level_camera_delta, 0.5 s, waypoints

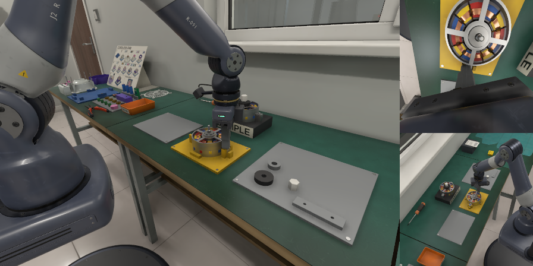R 57 292 501, 0 100 0, 30 0 95, 0. Base. Camera 343, -2 45 89, 100 6 0

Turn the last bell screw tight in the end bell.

R497502503500573499500 B500499500
